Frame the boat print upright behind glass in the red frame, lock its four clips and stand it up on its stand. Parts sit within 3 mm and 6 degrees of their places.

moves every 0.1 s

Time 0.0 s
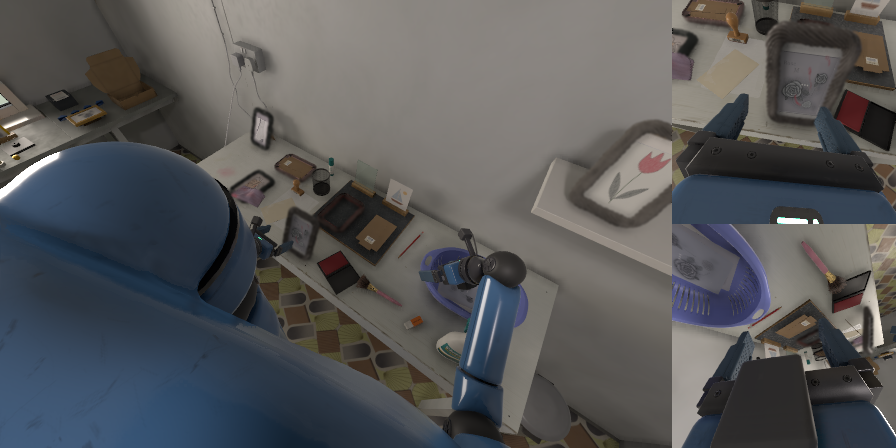C555 R573673328478589541406492467094e559648233 L450691370541561568581509442094e468653263

hold
B500504500
B500513500
B500526500
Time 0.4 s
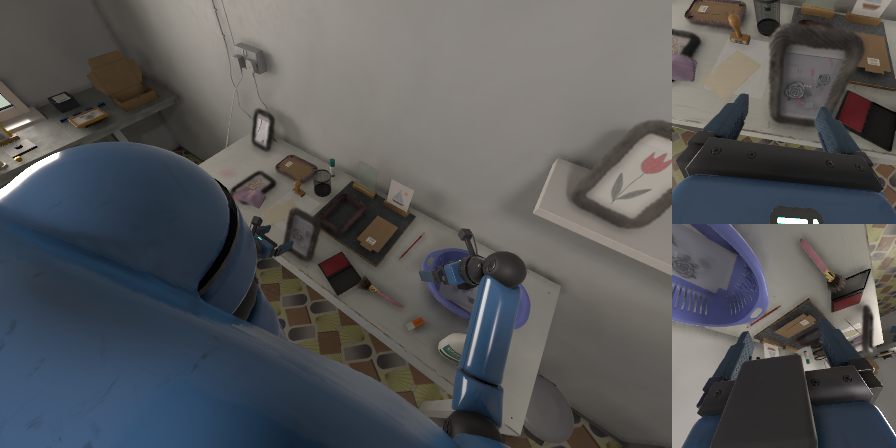C555 R572673328478588541406492467094e558648234 L449690371541561568581510442094e467653264

B500536500
B500543500
B500544500
B500540500
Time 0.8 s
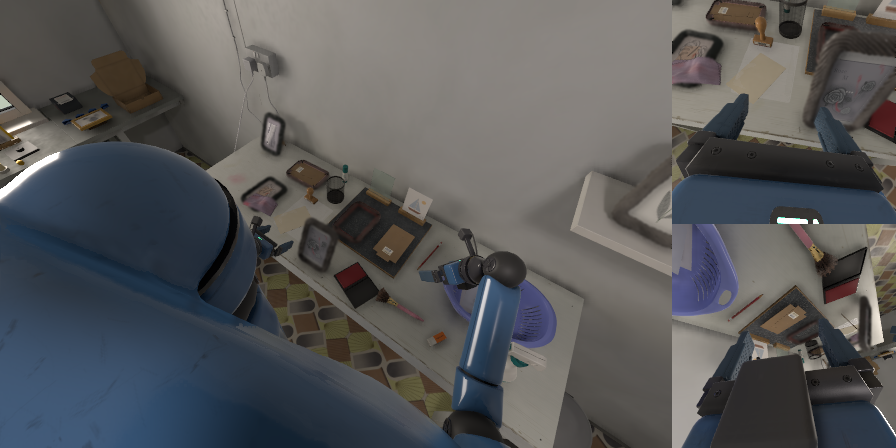C555 R573672327479589540406493467094e562648231 L450691370541561567581509442094e472653261

B500531500
B500519500
B500507500
B503504499
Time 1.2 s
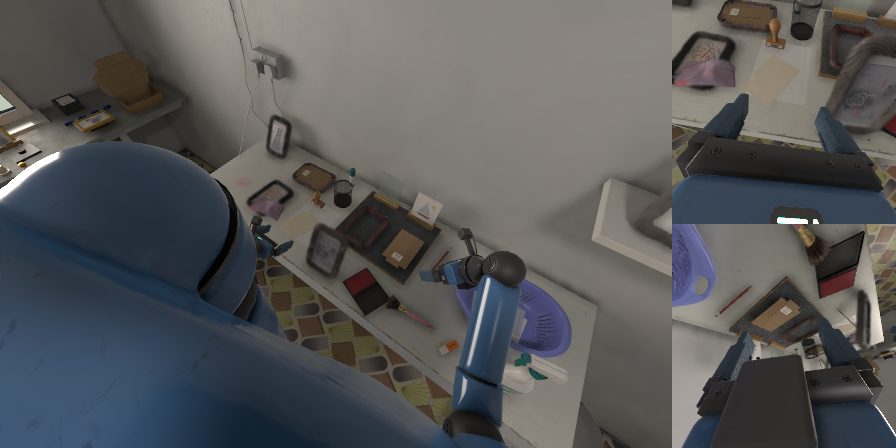C555 R573672328479589541406493467094e560648233 L450691370541561567581509442094e469653263

B507510499
B513521499
B518532499
B523540498
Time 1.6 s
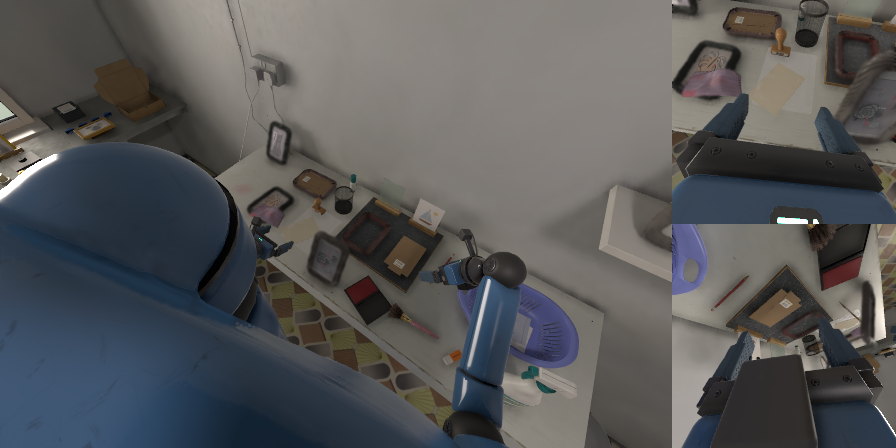C554 R572672329478588541406492467094e557648236 L449690372541561568581510442094e467653266

B526546498
B529550497
B531553497
B532554497
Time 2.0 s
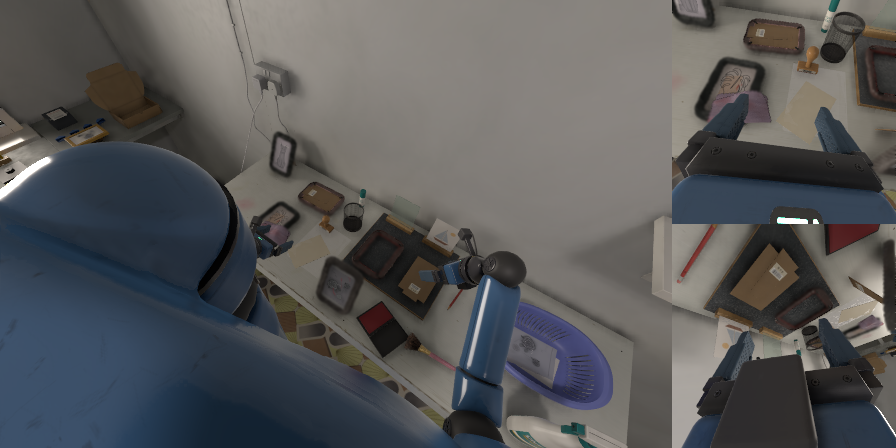C555 R572672328478589541406492467094e560648230 L450691370541561568581509442094e469653260

B532555497
B532555497
B532554497
B530551497
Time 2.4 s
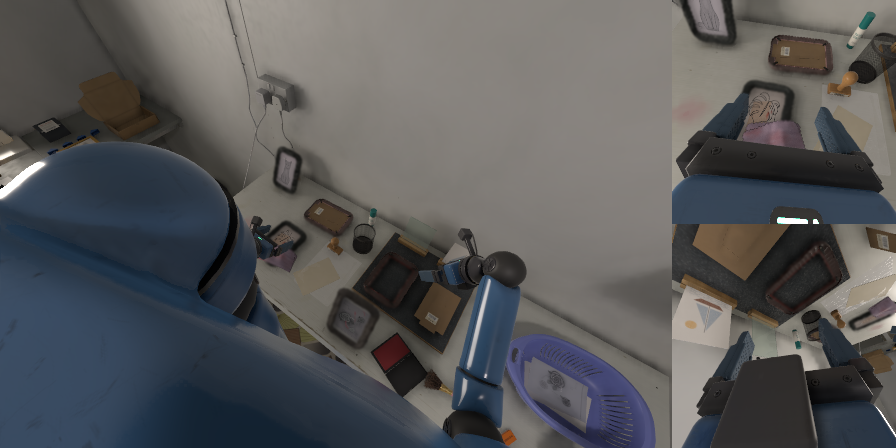C555 R573673328479589541406492467094e561648230 L450691370541561567581509442094e470653259

B527546497
B523540498
B519533498
B514525498
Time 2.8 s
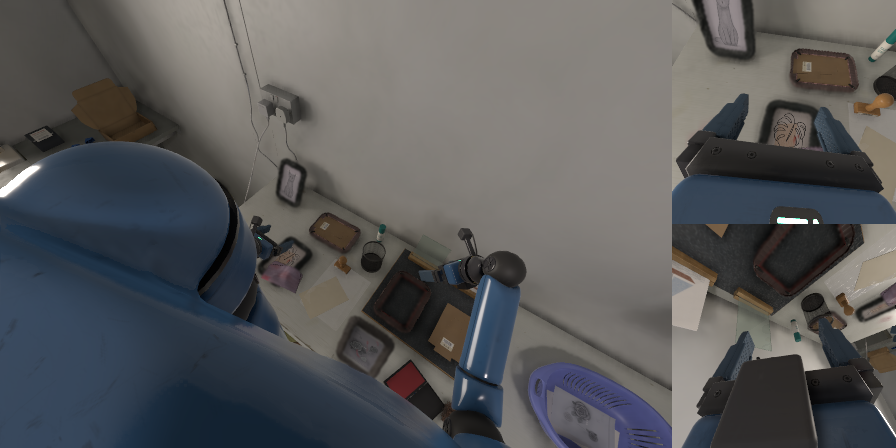C555 R573673327479589540406492467094e560648231 L450691370541561567581509442094e469653261

B510516499
B505507500
hold
hold
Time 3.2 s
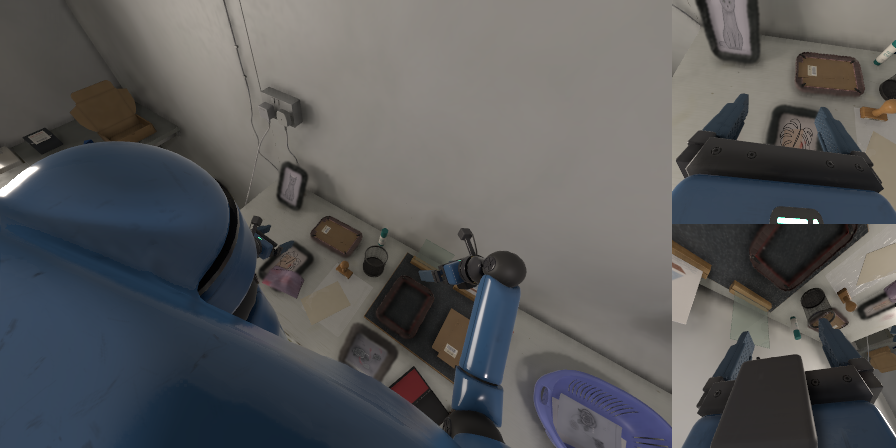C555 R573673328478589540406492467094e559648233 L450691370541561567581509442094e468653263

hold
hold
hold
hold
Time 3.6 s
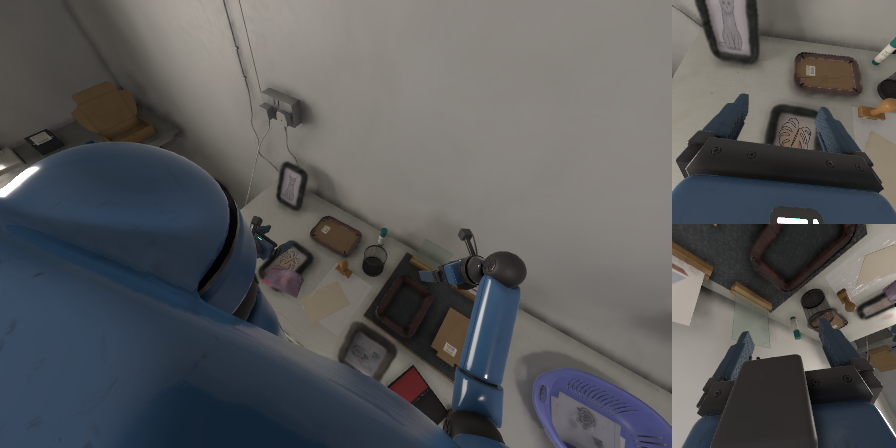C555 R573672328478589541406492467094e559648233 L450691370541561568581509442094e468653263

hold
hold
hold
R511500494504495498460 L515497502501506502460
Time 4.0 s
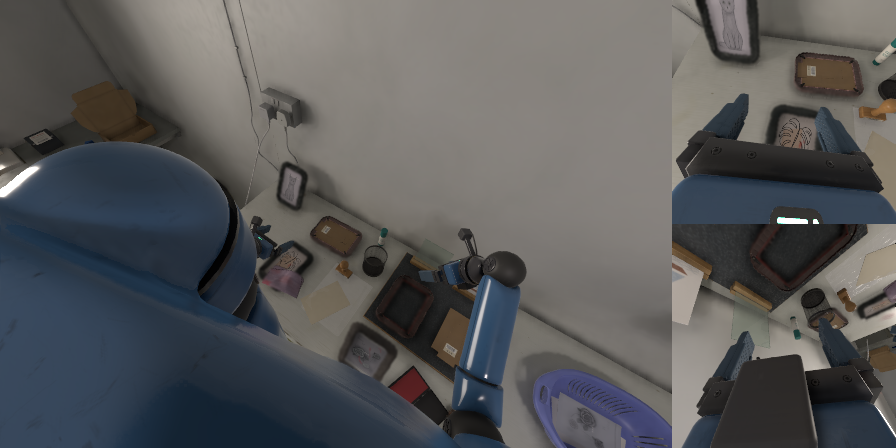C555 R573672328478588541406493465094e559648234 L450691371542561567580510441094e468653263

R523501490508489496460 L530496506502512504460
R534502486511484493460 L540494509502515505460
R540502482513481491460 L547493510502518505460
R543501478515480489466 L550493508503519505467
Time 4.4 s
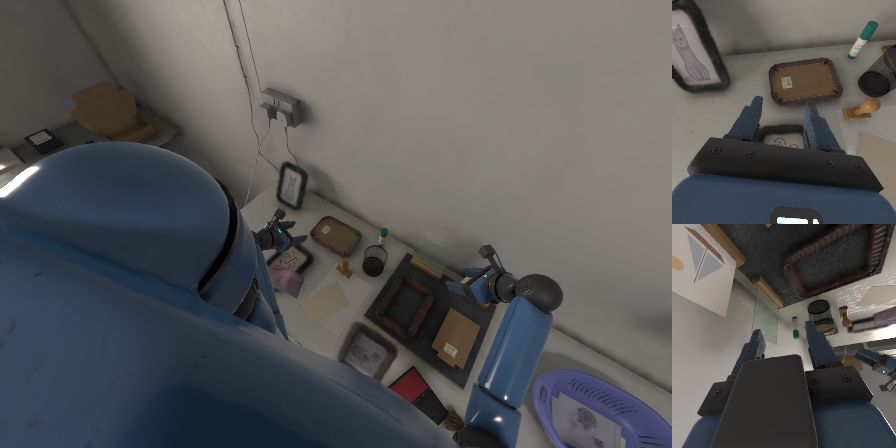C555 R586673322477584549416508446060e562650227 L467688374551563559565517426058e466653265

R543500476517481487500 L551493505503519506500
R540498475517482485500 L551493502503519506500
R535498475516484484500 L550492499504519505500
R527498481512489487500 L550492497504519504500
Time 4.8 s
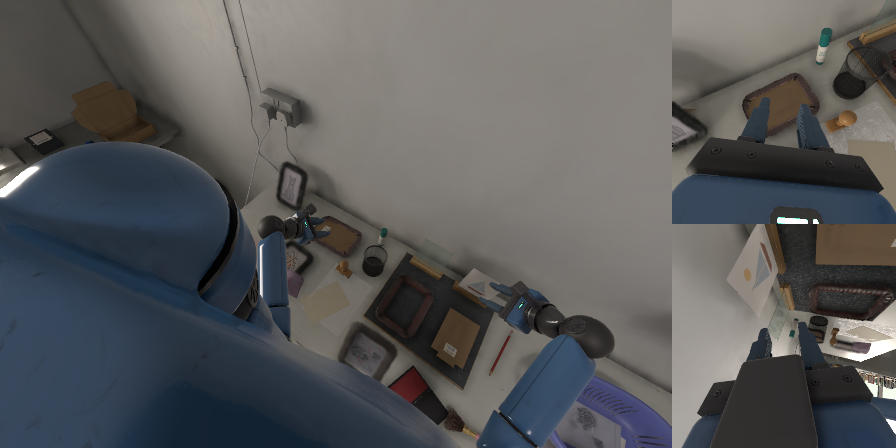C555 R605673310479573565441543432040e562651219 L492685375562565544536527411040e464654269

R518499487508493491500 L550493495504518504500
R509499494 L549493492504518504500
R502500498501499499500 L549492489504518504500
L548492487504517503500
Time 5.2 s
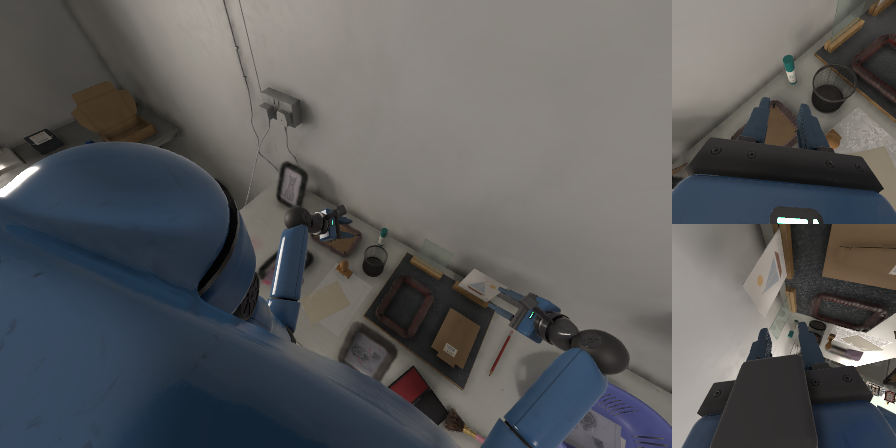C555 R609672307480571568447550432040e562652216 L514682371567567531508534406040e464653274

L548492485505517503500
L547492482505517503500
L545491479505517502500
L544491477505517502500
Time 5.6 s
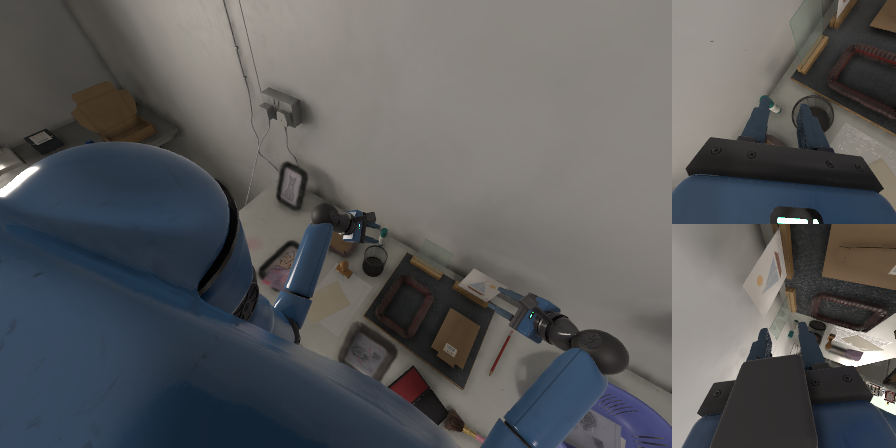C555 R609672307480571568447550432040e562652217 L535678362571569518483541411040e466653278

L543492475504516502500
L542492473505516502500
L540492471505516501500
L540491470505516501500
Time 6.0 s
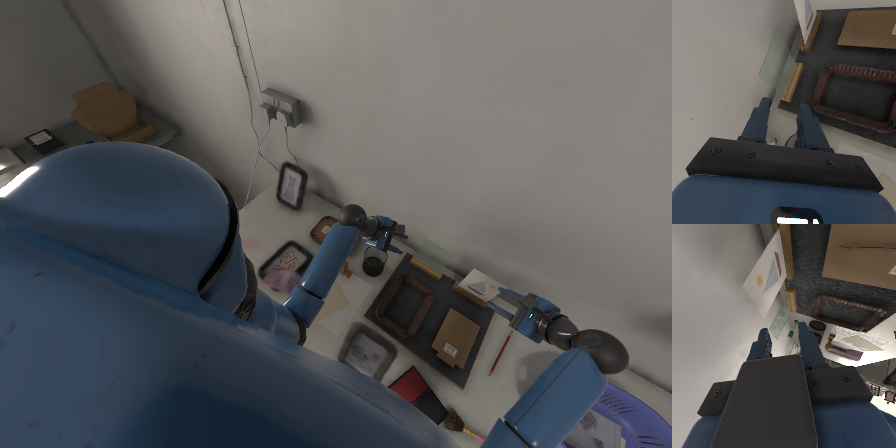C555 R609672307480571568447550432040e562652216 L552675352571570507463546419040e469653281

L538492471504515501500
L530493476503512501500
L521495482503509501500
L511498491
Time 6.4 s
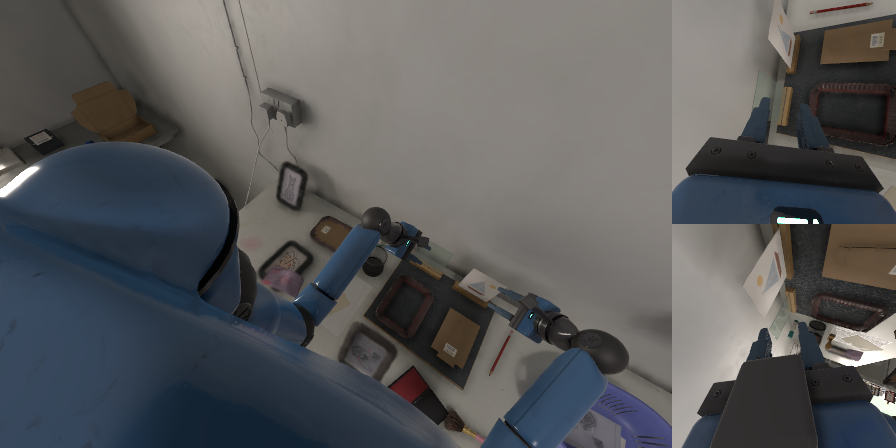C555 R609672307480571568447550432040e562652217 L566672340570571498447550431040e474652283

L503499498
hold
hold
hold
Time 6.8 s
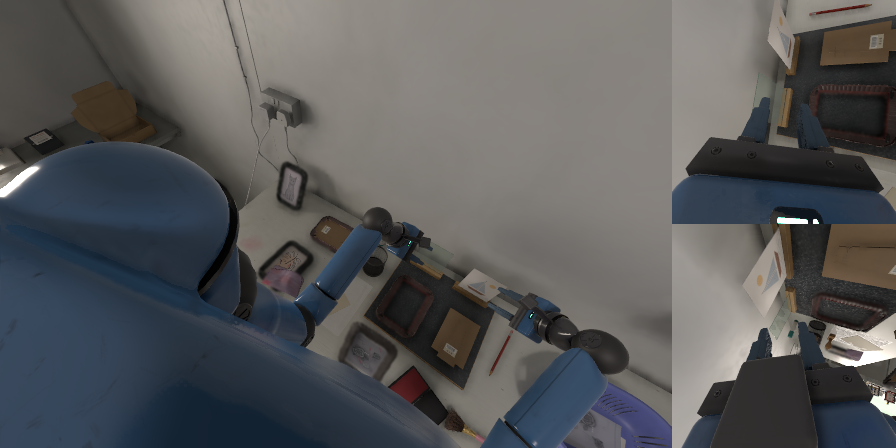C555 R609672307480571568447550432040e562652217 L566672340570571498447550431040e475652284

R494505500498494497506 L507501504496500503496
R486511501495487493500 L515503509491500507500
R478517502493480489500 L524504514486500510500
R471523502491474486500 L529504517482500513500
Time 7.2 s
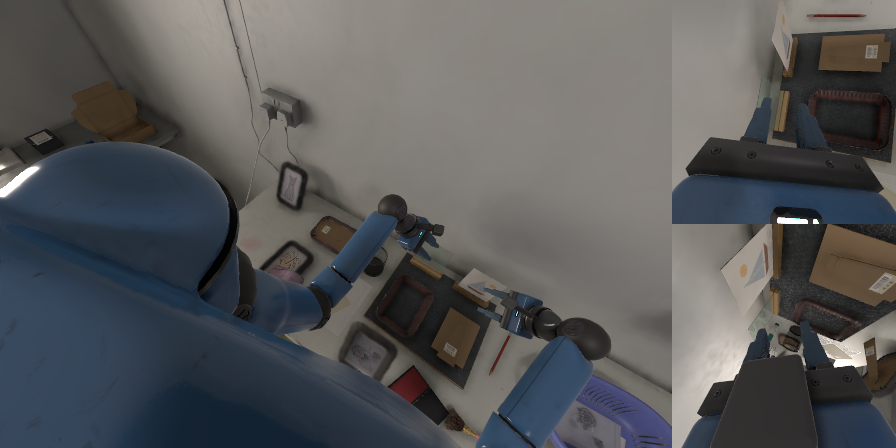C555 R601678308475579556472549418046e562651219 L574674345561577485442531425036e484648294

R466527502489469484500 L530504518482500514500
R464529501488466482500 L529504517483500513500
R463529500488465481500 L521510511487500510500
R463529500487464481500 L511516505492500507500
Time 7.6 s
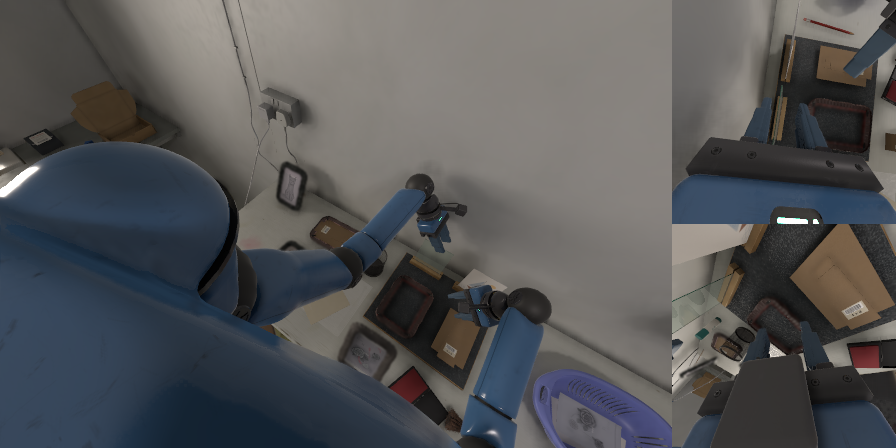C555 R585692308477594526530532410046e559651223 L585678351547582466439502421036e501634311

R464528500487465481500 L503513501
R466526500489466482500
R472525500491471485500 L498501499500500500500
R479524501492478488500
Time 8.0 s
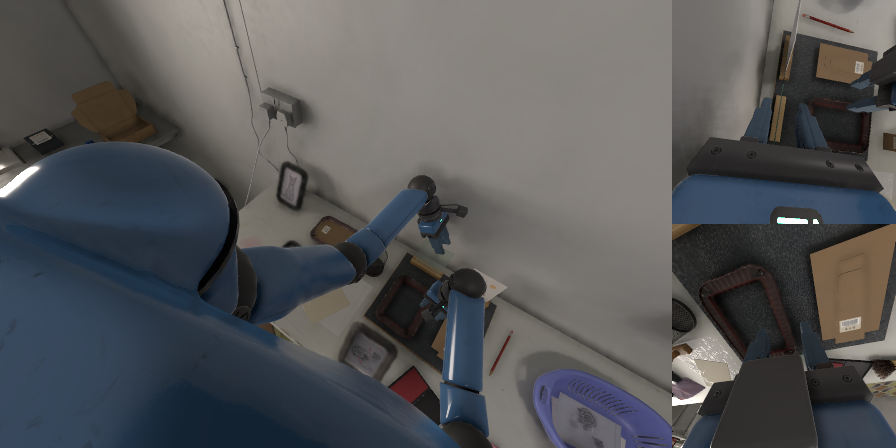C555 R573702308494600505571508430046e555650229 L586680351546582465439500421036e504632314

R488524501495487493500
R496524500499495497500
R500516500 L501500500
hold
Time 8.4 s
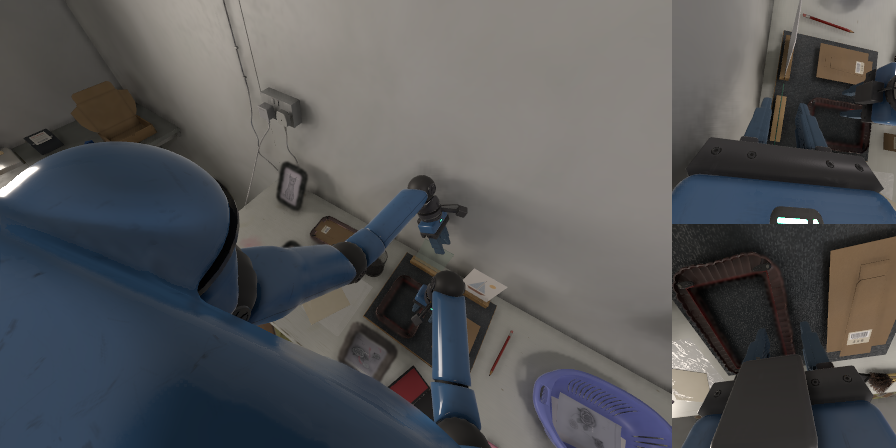C555 R569712309501600500579499439046e553650230 L586680351545582465439500421036e504632314

hold
hold
hold
hold
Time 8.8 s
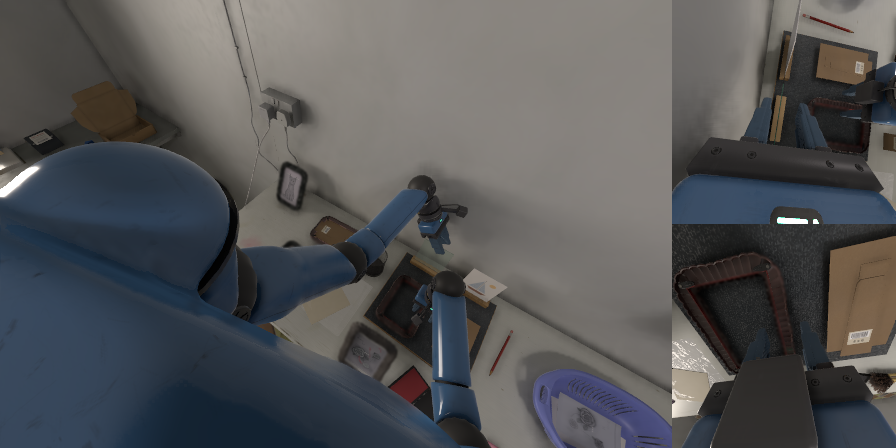C555 R570712309501600500579500439046e554650230 L586680351546582465439500421036e504632314

R500507500 L499509499
R500513500499500501500 L499516499
R499514500 L499512499
R500512501 L499505500
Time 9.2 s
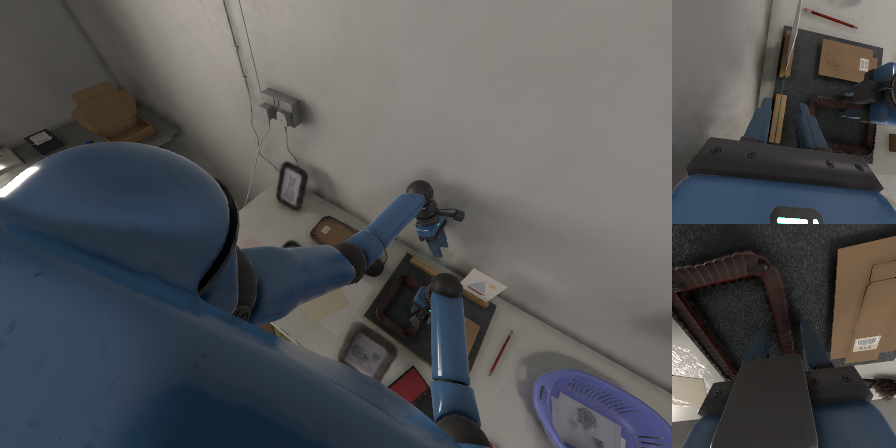C555 R569717309500600499579500439046e554649231 L586685351546582465439500421036e504632313

R500508500
R500505500
hold
R500501500
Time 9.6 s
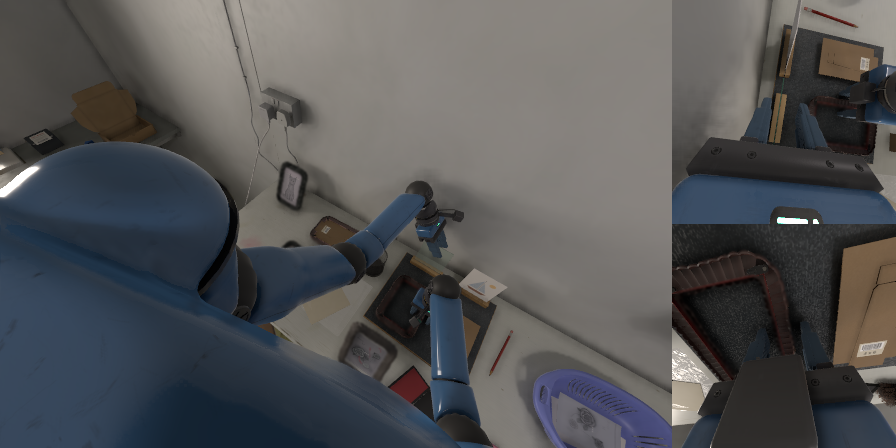C555 R570719309500600499579500439046e554649232 L585685351546582465439500421036e504632313

R500500500501500500468 L500500500500499500464
hold
R499500500500500500500 L500499499500500500500
hold
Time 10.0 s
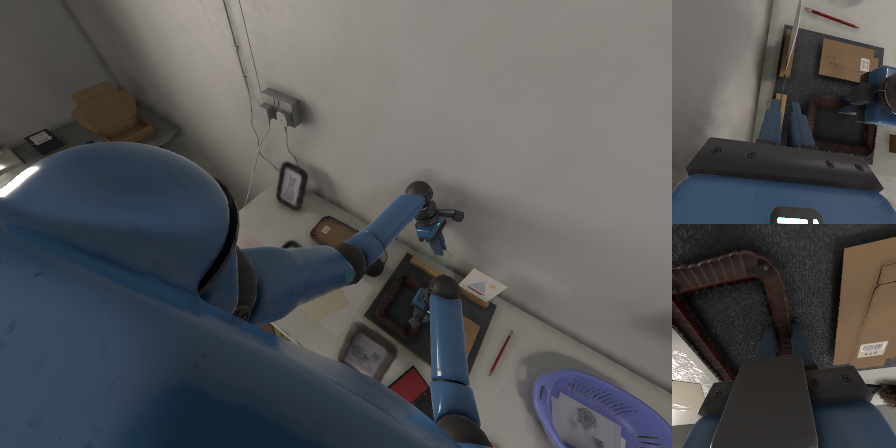C555 R569719309500600500579500439023e554649231 L585685351546582465439500420014e504632313

hold
L500500500
hold
hold
R500498499
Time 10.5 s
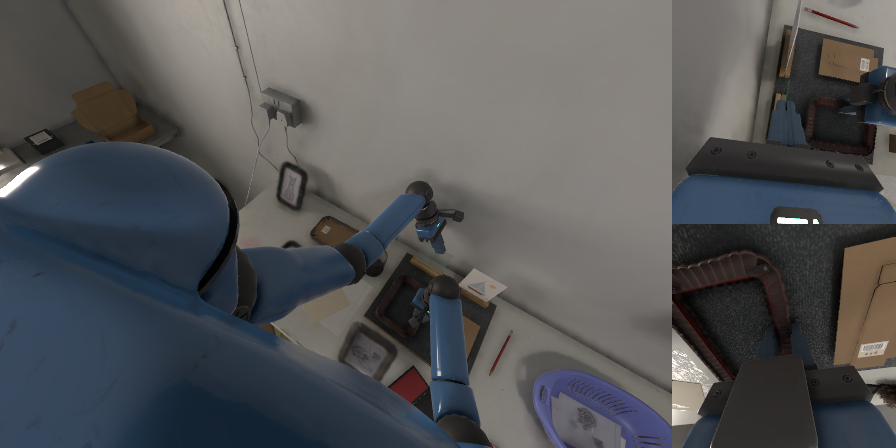C555 R569719309500600500579500439023e554649231 L585685351546582465439500421000e504632313

R501497500
R504497503500501500500 L500500500
R508498505500502500500
R513500507500503500500
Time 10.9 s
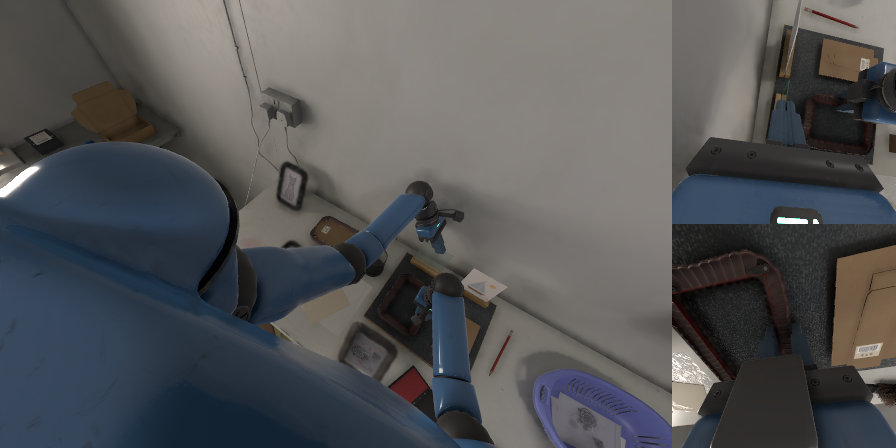C555 R572719310500600500578500437023e555649233 L586685351546582465439500421000e504632313

R515500509500504500500
R515499509500504500500
R515499508500503500500
R511501507500502500500
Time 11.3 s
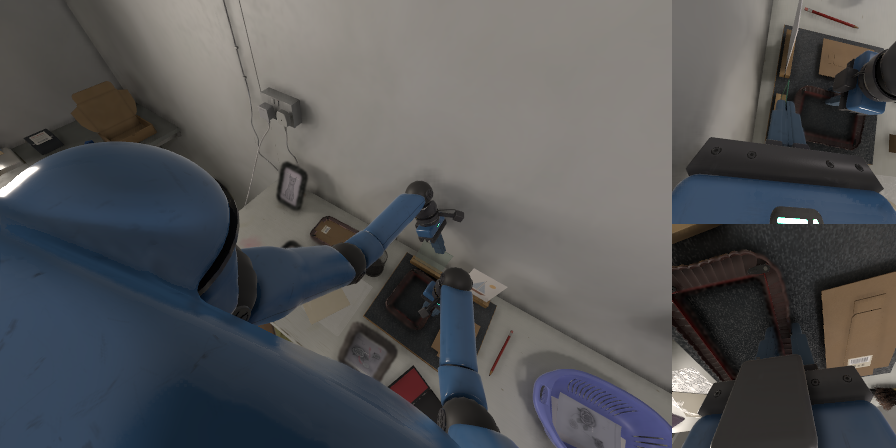C555 R579719314500600499575500433023e557647238 L585685351546582465439500421000e504632313

R507502504500502500513
R503501502
hold
hold
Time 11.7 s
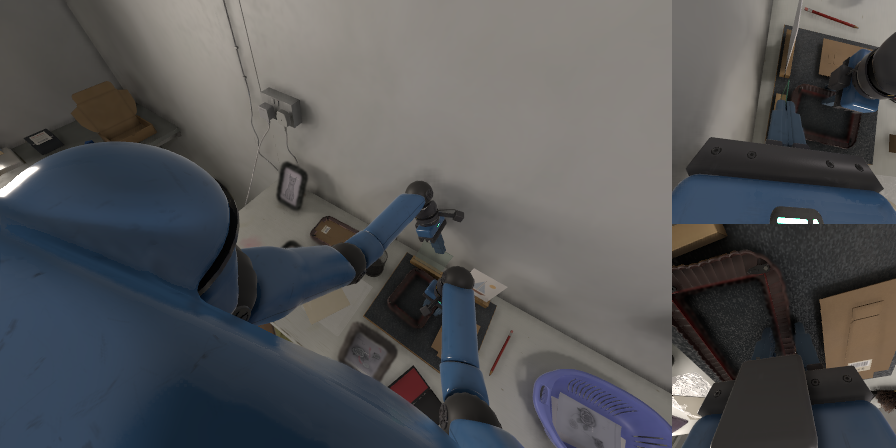C555 R580719315500600499574500432036e558646240 L585685351546582465439500421000e504632313

hold
hold
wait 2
R500486500
R501472500500501500500
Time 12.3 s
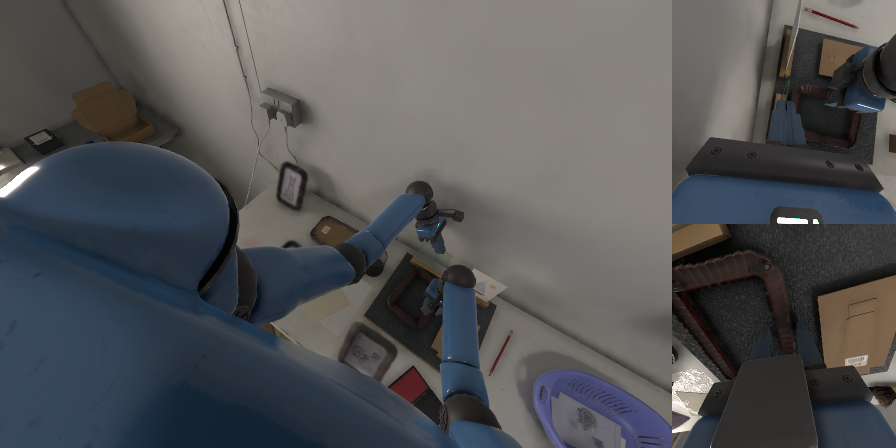C555 R580715315500600500573500432036e558646239 L585685351546582465439500421000e504632313

R505466498501506503500
R509465496502513507500
R515468494502522511500
R520472492503530515500 L500499500
